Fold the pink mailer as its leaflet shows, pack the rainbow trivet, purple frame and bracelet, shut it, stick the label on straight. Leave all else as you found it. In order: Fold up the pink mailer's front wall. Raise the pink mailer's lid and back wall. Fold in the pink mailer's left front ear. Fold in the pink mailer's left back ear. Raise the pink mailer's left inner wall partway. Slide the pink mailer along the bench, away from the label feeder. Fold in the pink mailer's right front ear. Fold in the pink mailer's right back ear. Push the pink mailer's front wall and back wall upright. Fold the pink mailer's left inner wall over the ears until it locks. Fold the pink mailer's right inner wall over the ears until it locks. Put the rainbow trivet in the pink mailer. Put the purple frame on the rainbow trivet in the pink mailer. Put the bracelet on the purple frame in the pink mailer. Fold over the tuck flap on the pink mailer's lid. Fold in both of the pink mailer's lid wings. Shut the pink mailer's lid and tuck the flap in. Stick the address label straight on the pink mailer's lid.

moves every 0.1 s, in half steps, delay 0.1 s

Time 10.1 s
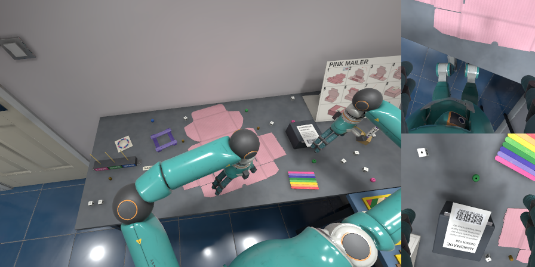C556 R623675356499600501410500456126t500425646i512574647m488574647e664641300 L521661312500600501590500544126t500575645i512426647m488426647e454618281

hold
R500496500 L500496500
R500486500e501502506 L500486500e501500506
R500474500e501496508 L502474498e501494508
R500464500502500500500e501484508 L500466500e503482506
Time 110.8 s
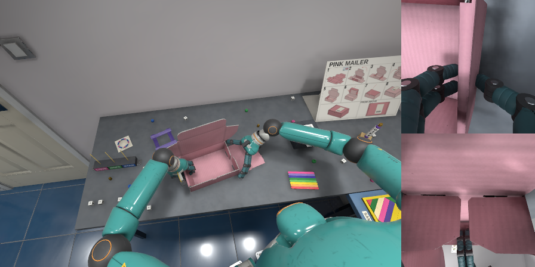C556 R523704351432568474540505408126t500409635i512590636m488590636e632659336 L473703337521596519409526467016t500516644i512483646m488483646e440634255

L498500499504498491500
L498500499504498491500t500479490i500519492m500523490
L498500499504500491500
L500500500504500491500
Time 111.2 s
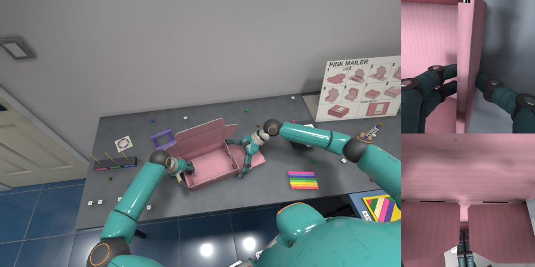C556 R523704351432568474539505408126t500409635i512590636m488590636e632659336 L473703337526594522411532468013t500514643i512485645m488485646e440635253

L500500500504500489500
L500500500504500491500t500479490i500516493m500521490
hold
Lt500481491
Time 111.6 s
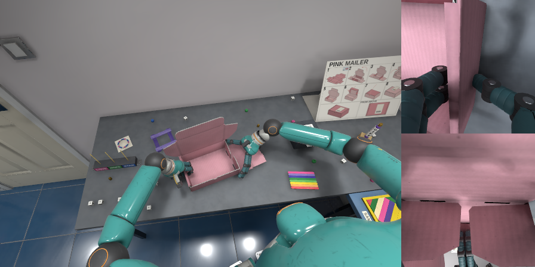C556 R523704351432568474539505408126t500409635i512590636m488590636e632659336 L473703337532592524413539469005t500511642i512489644m488489645e439636251

Lt500483492i500513495
L500500500t500481491i500514494m500520490
L500500500499500502500
L502502501495500513500
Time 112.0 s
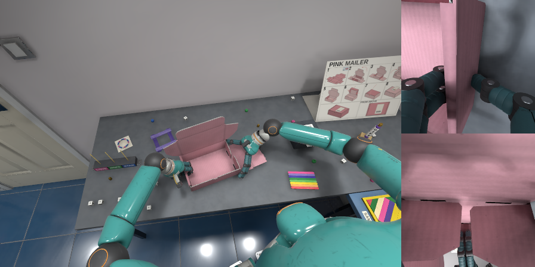C556 R523704351432568474539505408126t500409635i512590636m488590636e632659336 L473703337532592524413538469004t500511643i512490644m488489645e439635251

L504504501490498526500m500521490
L506504502488498530500
L504506501488498530500
L502508501487498529500
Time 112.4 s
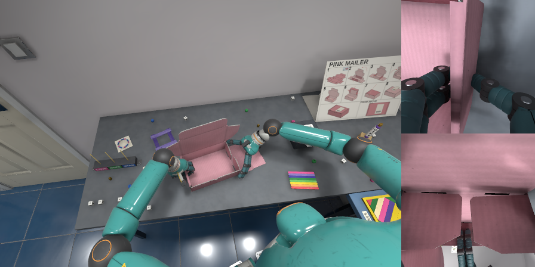C556 R523704351432568474539505408126t500409635i512590636m488590636e632659336 L473703337517597518409523466004t500511643i512490644m488489644e441633256

L503510499487496527500t500487494i500509497m500513495e518488541
L501508496487498516500t500497498i500502499m500503499
L500504494489500506500t500501500i500498501m500499501
L500504494489498500500t500502499i500497500m500497500
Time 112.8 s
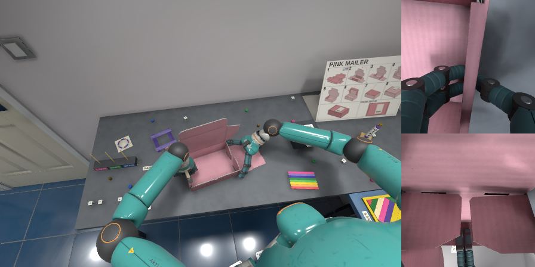C556 R523704351432568474540505408126t500409635i512590636m488590636e632659336 L474703338499599510407503464004t500512644i512491644m488490644e444631264

L500490494490498498500t500502500i500496500m500496500
L501456496494500500500
L498428499t500501500
L494426498
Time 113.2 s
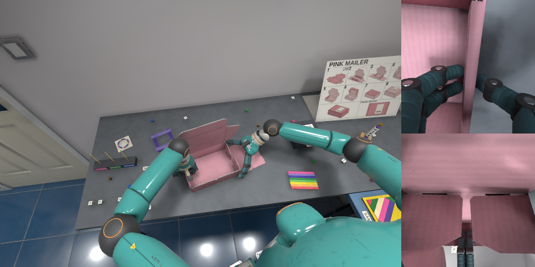C556 R523704351432568474540505408126t500409635i512590636m488590636e632659336 L474700336499600504407500463011t500514643i512487644m488486644e445629266

L490444494498500499500t500501501i500499501m500499501
L481472493t500503501i500497501m500497501
L481498493t500504502i500496502m500497502
L489514496t500504501m500497501
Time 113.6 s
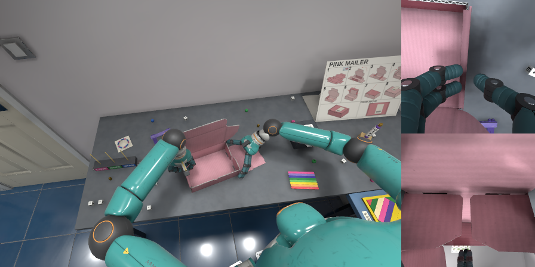C556 R523704351432568474540505408126t500409635i512590636m488590636e632659336 L471688335499600503407500463015t500516644i512485645m488484645e443623264

L498518499
L502518501i500498501
L502516501m500499500
L500520500m500498501
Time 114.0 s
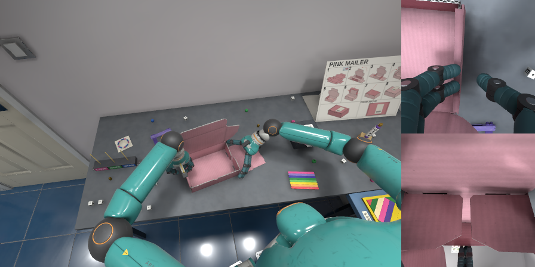C556 R523704351432568474540505408126t500409635i512590636m488590636e632659336 L470690335499600504407500463019t500519645i512483645m488483646e443624264

L498526499i500496502
L498530499i500495503m500496502
L496534499i500494504m500494503
L496532499i500492504
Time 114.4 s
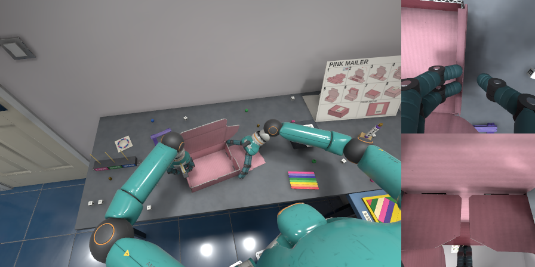C556 R523704350432568474540505408126t500409635i512590636m488590636e632659336 L471691335500600504407501464017t500519645i512485644m488485644e443625264

Li500491505m500492504
Li500489506m500490505
Li500488506m500489505
Rt500493495i500506496m500507496 L493526497t500503500i500485506m500486505
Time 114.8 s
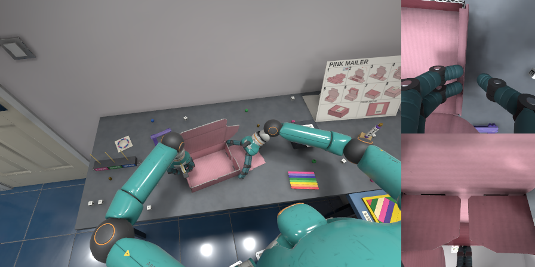C556 R524704350432568474539505408126t500409635i512590636m488590636e632660336 L471691335500600504407502464017t500519645i512486644m488486644e443625264

Rt500491492i500508495m500508495 L492514499499502504500i500483506m500485505
R502498505t500492493 L491500501500502504500i500482506m500484505
R516496508t500497497 L493488502503502503500i500484505m500485504
R532494512i500501499 L500480504503504503500i500486504m500493501
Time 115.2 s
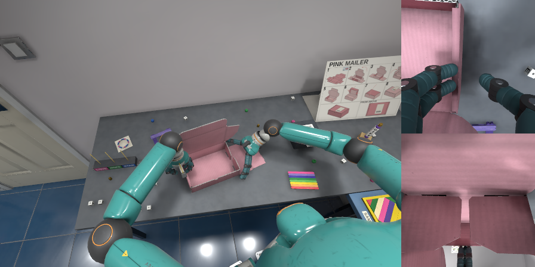C556 R525704351432569474540505408126t500401628i512597632m488597632e634660336 L470690335499600504406501465033t500522645i512472649m488472649e442624263

R537490514t500501501 L515482510i500503499m500505498
R536488512498500499500t500506505i500494503m500493504 L526504510502500501500i500509497m500509497
R533486509497504497500t500512510i500487508m500487508 L517540506503500497500i500511497
R531482508497508492500t500512510i500487509m500488509 L503566503507500494500e501528492
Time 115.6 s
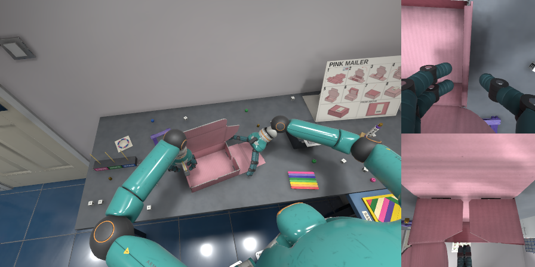C556 R533701354432569475538504408126t500406633i512593634m488592635e640658336 L473691337499600507406501466029t500522645i512476648m488477647e444625264

R530480505497508490500t500512509i500488508m500489508 L499576504509500493500m500502500e499532487
R530476505497508492500t500513509i500488508m500488508 L497568501510502491500t500499500i500502499
R530480505497508492500t500514507i500488507m500486507 L496544499511502483500t500494498i500506498m500505499
R530476505497508492500t500513504i500488504m500486504 L496516499512502475500t500497501i500503500m500503500
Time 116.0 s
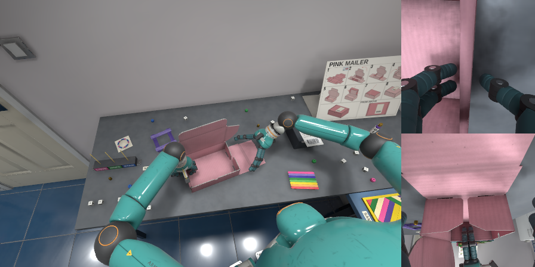C556 R539697355435573478532500405126t500421644i512578644m488578645e646653337 L473704338508599514406512467025t500521645i512480646m488479647e443632260

R530476505497508492500t500511502i500488503m500487502 L496504499511502472500t500494498i500506498m500506498
R530478505497508492500t500505500i500489501m500487500 L496506499509504471500t500502501i500499500m500500501
R528478504497508490500t500501500i500488500m500489500 L496506499512504470500t500501500i500500501m500500501
R524478505497508490500t500501500i500489500m500489500 L496506499510502474500t500498501i500502501m500503501
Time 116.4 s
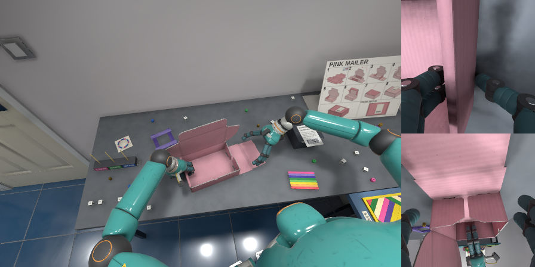C556 R546691357439576480526496404114t500431646i512564647m488561647e651648337 L473705338529593521410534472020t500519645i512482646m488482647e440635253

R516480502497508492500t500508500i500489500m500489500 L496504499506500485500m500505500
R505478498498508493500t500510500i500489500m500488500 Li500505500m500506500
R488468491506508496500t500511500i500489500m500489500 Lt500496500i500505500m500506500
R470462482512508496500t500509500i500489500m500488500e490472515 L500500500t500496500i500505500m500506500
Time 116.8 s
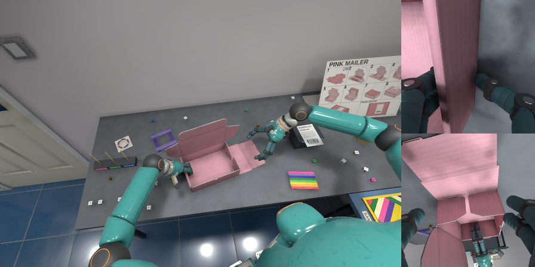C556 R548687357441579483521494402095t500439646i512552647m488550647e652645338 L472705337535591523413541473013t500516645i512486647m488486647e440637251

R454462476514508497500t500509500i500489500m500490500 Lt500496500i500505500m500506499
R444462474516508498500t500509500i500495500m500495500 L496502499t500499500i500502500m500503499
R442460473516508498500t500509500i500495500m500496500 L485502494t500489495i500508496m500509495
R442462473516508498500t500510500i500496500m500498500 L476502491t500481490i500515493m500516492
